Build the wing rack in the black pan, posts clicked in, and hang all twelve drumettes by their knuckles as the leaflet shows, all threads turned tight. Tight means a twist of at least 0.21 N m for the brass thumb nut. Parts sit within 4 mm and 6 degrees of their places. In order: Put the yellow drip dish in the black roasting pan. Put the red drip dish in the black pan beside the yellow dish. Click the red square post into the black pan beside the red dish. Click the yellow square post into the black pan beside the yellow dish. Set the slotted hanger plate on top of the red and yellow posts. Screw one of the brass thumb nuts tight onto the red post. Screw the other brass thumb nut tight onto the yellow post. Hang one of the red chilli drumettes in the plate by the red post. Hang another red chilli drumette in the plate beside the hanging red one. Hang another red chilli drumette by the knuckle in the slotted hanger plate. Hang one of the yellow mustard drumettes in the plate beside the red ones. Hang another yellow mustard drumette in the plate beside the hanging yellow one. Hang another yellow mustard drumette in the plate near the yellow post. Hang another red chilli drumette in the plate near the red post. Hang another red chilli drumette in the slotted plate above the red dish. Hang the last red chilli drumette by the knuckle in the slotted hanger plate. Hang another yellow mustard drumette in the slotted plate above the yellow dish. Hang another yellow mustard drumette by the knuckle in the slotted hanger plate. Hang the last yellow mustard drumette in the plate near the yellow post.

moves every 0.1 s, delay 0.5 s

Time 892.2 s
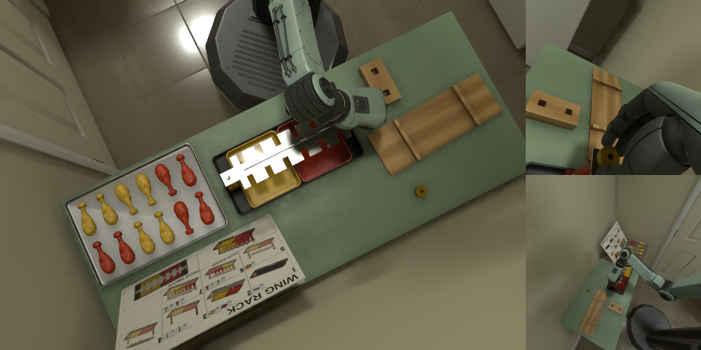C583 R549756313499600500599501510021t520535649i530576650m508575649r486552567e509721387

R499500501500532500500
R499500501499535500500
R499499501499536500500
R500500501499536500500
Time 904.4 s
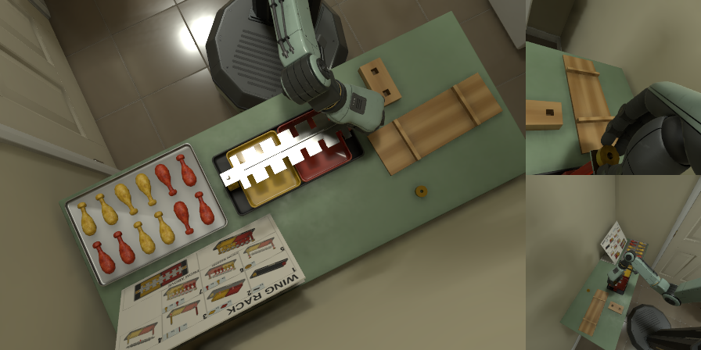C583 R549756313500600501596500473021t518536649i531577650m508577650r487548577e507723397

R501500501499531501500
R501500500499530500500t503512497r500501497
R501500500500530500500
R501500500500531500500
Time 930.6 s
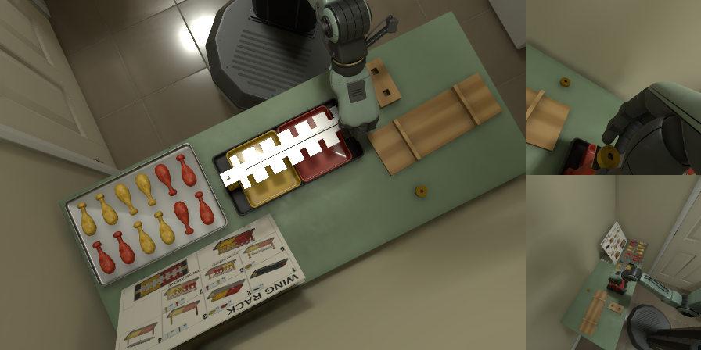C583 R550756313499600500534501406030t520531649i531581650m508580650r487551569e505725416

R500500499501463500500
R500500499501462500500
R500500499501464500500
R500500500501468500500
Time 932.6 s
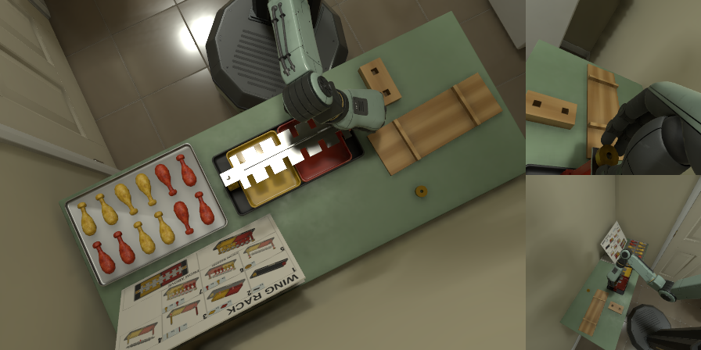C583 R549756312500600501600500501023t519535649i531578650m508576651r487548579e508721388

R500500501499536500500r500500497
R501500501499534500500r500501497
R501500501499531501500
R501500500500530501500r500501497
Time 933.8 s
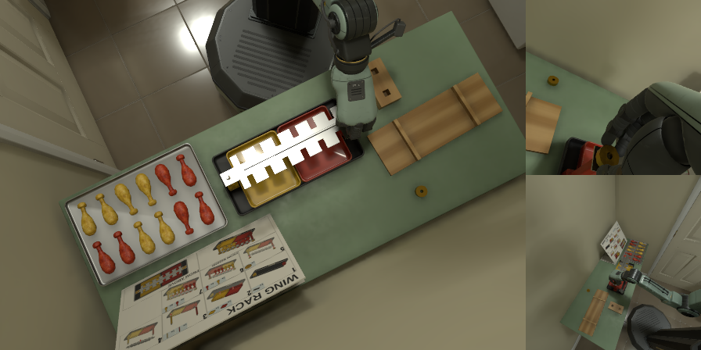C583 R549757313500600500509500400022t519536648i531577650m507575650r487550568e505725416

R501500499501531501500
R502500499501521501500
R501499500501509501500
hold
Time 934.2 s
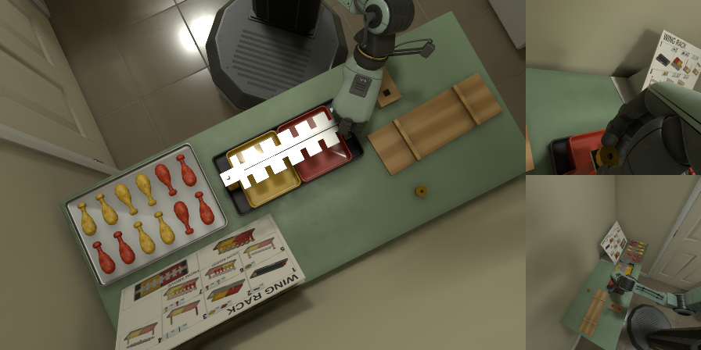C583 R549756313501600499459500409022t519536648i531577650m507575650r486551567e509725411

hold
Rt502506499i499496499m501498499
R501500500500500500500
Rr500500501
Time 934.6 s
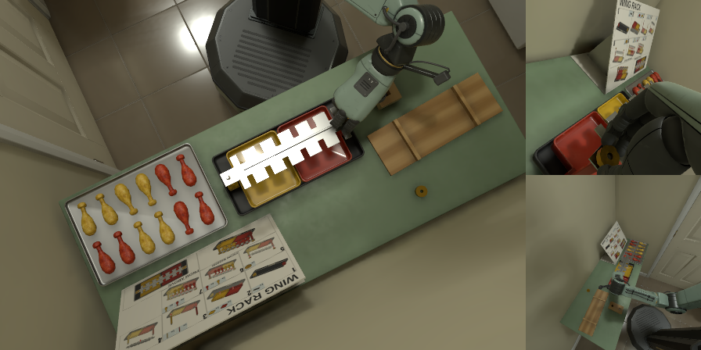C583 R550756313500600500428499431022t518536648i531577650m507576650r486551567e516723402

R501499500m500497499
Rt502508498m500496499
Rt503509498i499495499
Ri499495498m500495498r500500499
hold
R501499499500499500500t501504499i500498499m500498499r500501500
R501499499500497500500t499500500i500500501m500501500r500500501
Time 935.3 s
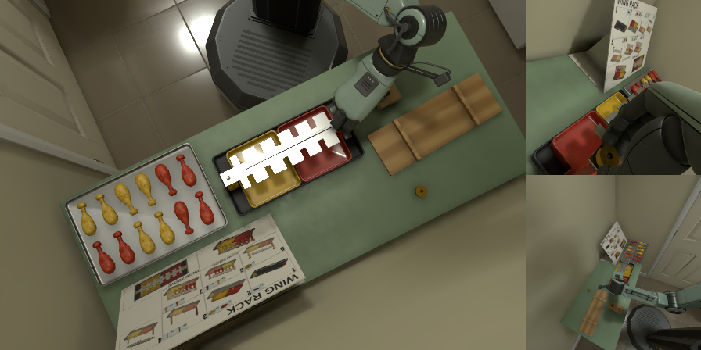C583 R550756313499600500427499431022t519535649i531577650m508576650r486551568e517723401

R501499500500489499500t500499500i500501500
R500500500500480499500i500501500m500501500
R499500501500472500500t501499500i500502500
R499500501500465500500t500498500i500502500m500501500
R499500500500464500500t500497500i500503500m500503500
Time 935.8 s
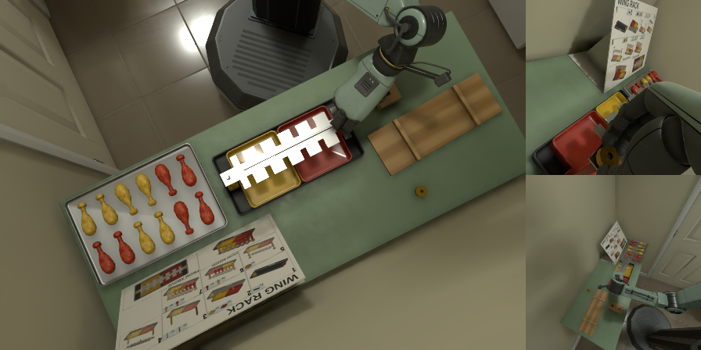C583 R550756313499600500428500431022t519535649i531577650m508576650r486552567e517723401

R499500500500466500500
R500500500500467499500t500499500r500499503
R500500500500469499500r500499506
R499500500499470499500i500499500r500499506
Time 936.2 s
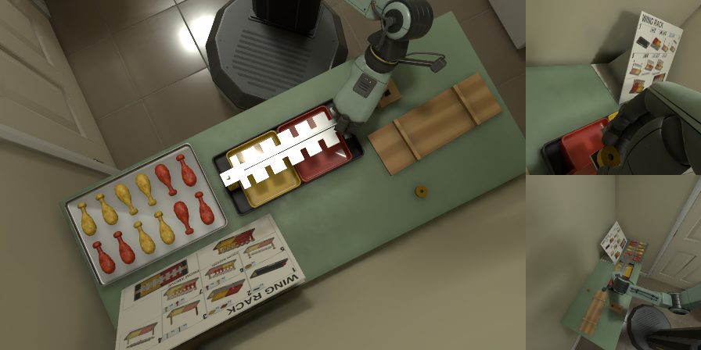C583 R550756313500600500450500414026t519534649i531579650m508578650r486551568e512724407

R498500500499470499500t501500500r501499506
R499500500500470500500m500499500r501498505
R500500499500469500500r500499504
R500500499500468500500
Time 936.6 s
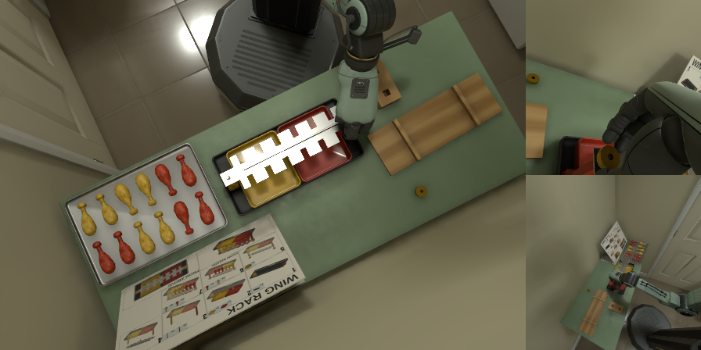C583 R550756313499600501501501400031t519531649i531581650m508581650r486551569e506725414

R499501499501467500500
R499500499501465500500r500500501
R499500500501463500500
R499500500501463500500
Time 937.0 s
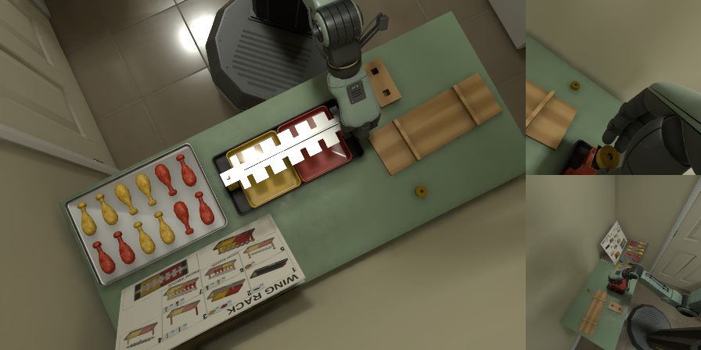C583 R550756313499600500545500411031t519531649i531581650m508581650r487549577e505725415

R500500499501463500500
R500500499501466500500
R500500499501472500500
R500500500501484501500
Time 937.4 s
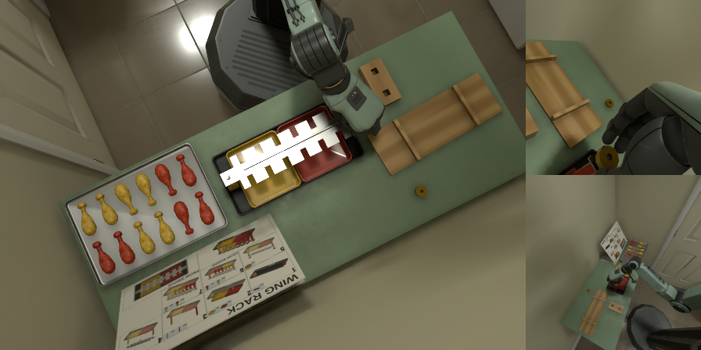C583 R550756313499600500583500445030t519531649i531580650m508580650r486549579e506725406

hold
hold
hold
hold
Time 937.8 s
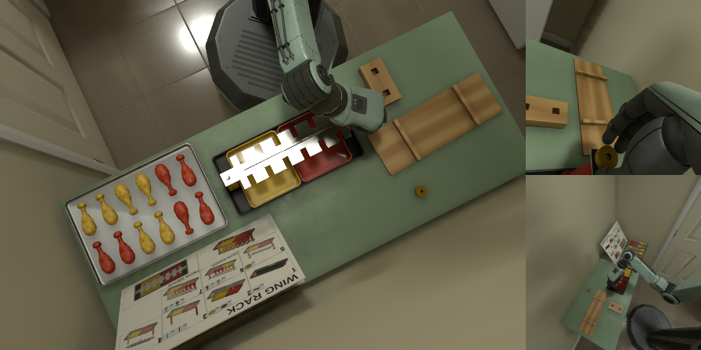C583 R550756312500600499600500496030t519531649i531580650m508580650r486549580e508722391

R499501500
hold
hold
R500500500
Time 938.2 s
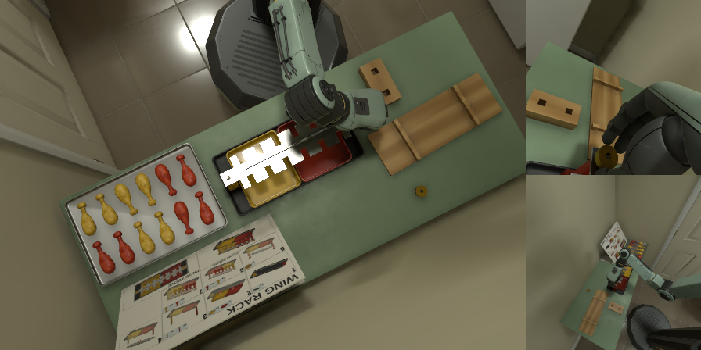C583 R550756312499600500599501510030t519531649i531580650m508580650r486549580e509720386

hold
hold
Rt500504500i500496500m500496500
R500500500500501499500t500505500i500494500m500494500
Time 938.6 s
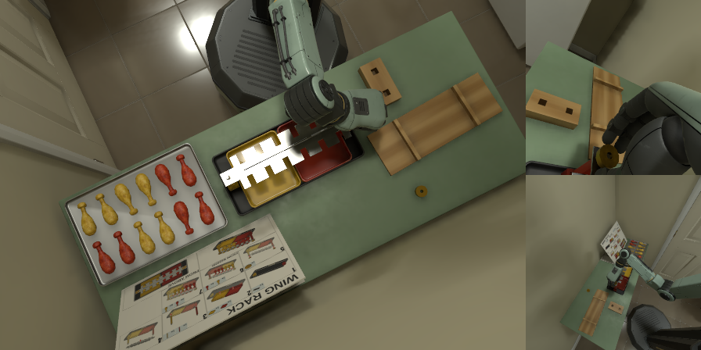C583 R549756312499600500599501510030t519531649i531580650m508580650r486549580e509720386

R500500500500504499500t500505500i500494500m500494500
R499500500500507500500t500501500i500498500m500499500
R499500500500515500500t500504499i499497499m500498499r500500499
R499501501500524500500t501508498i499495498m500496498r500500497
R500501501499531500500t502511497i499494498m500495498r500500496
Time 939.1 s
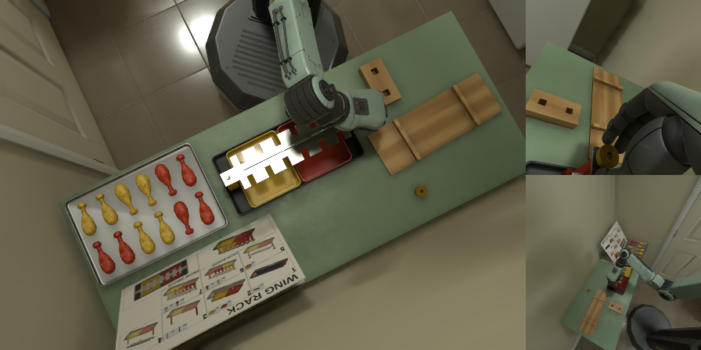C583 R549756312499600500599501510029t520532649i531580650m508580650r486549580e509720386

R500500501499536500500
R500500501500537500500r500500497
R500500501500537500500t502509498r500500497
R501500501499536500500m499496498r500500497
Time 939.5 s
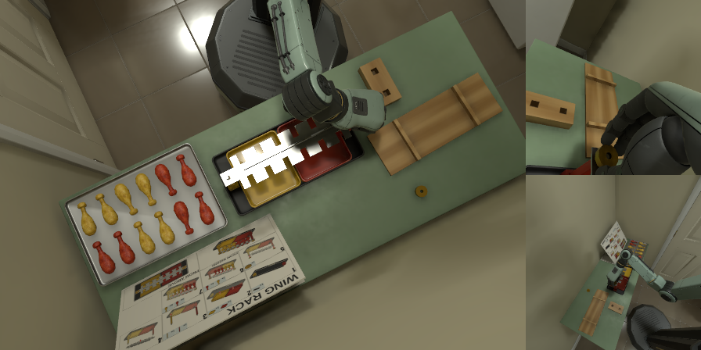C583 R549756312500600501600500497024t519534649i531577651m508576650r486549580e508721390

R501500501499534500500r500501497
R501500501499532500500
R501500501499530500500t503509498r500501497
R501500500500529501500
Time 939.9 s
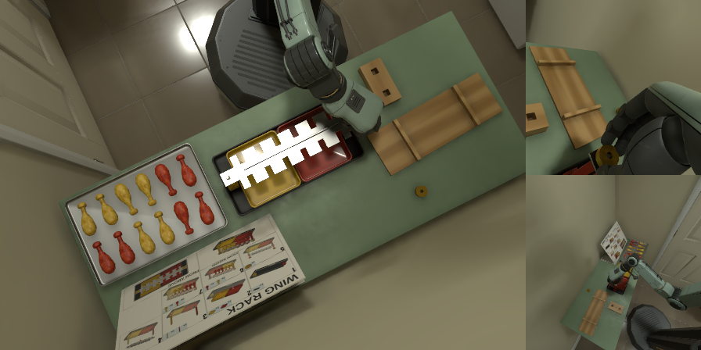C583 R549757313500600501585500448022t519536648i531577650m509576650r486549575e507724404

R501500500500530501500r500501497
R501500500500530500500
R501500500500531500500
R502500500500533501500
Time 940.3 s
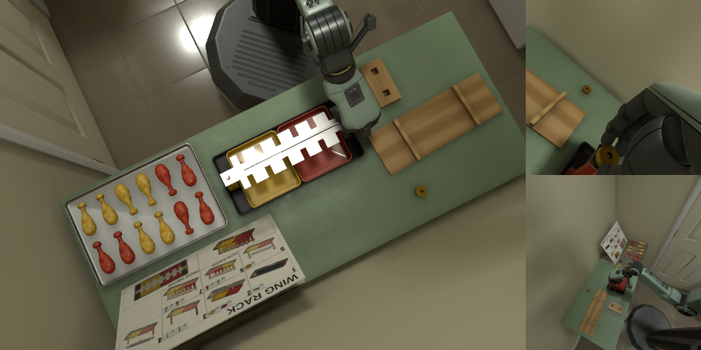C583 R549757313500600500548500412021t519535648i531577650m508575650r486550571e505725415

R502500500500535501500
R502500500500536500500
R502500500501535500500
R502500499501531501500
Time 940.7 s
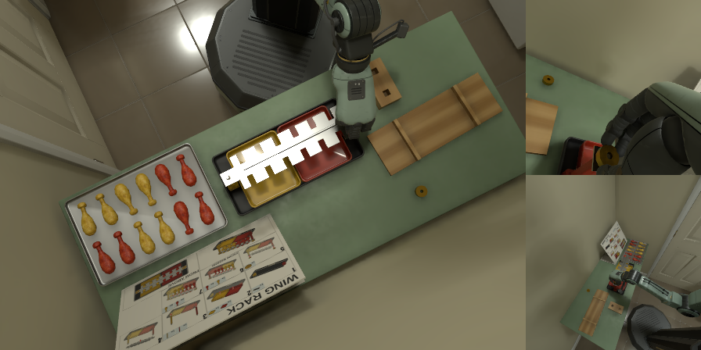C583 R549757313501600500505500400022t519535648i531577650m508575649r486551568e505725416

R501499499501522501500
R501499500501510500500
hold
hold
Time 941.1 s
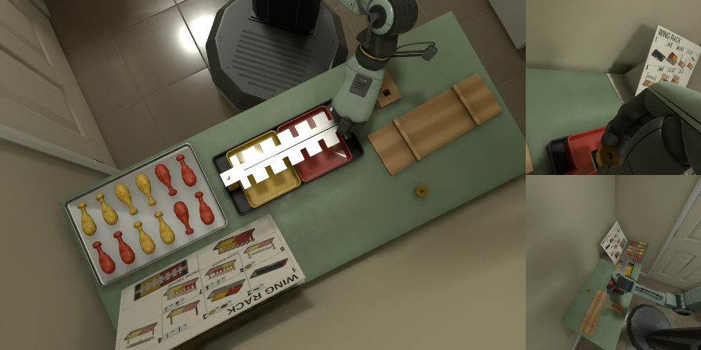C583 R549757313501600499454500411021t519535648i531577650m508575649r486551568e510725409

R501500500500498501500t502507498i499496499m500497499r500501500
R501500500500494501500t501502500i500499500m500499500r500501500
R501500500500485500500t500499500i500501500m500501500r500499500
R500500500500477500500r500499500
